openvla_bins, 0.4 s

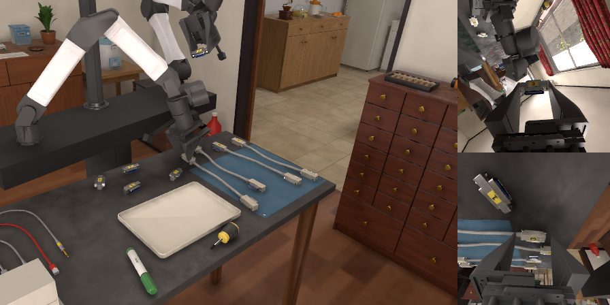R -151 2 1229, 21 74 64, -63 -39 67, 69. L -87 -311 1184, -19 67 -72, 91 -16 -39, 54. Camera 617, 8 -88 -46

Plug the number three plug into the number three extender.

127 144 137 127 127 131 235 128 128 128 128 128 128 150
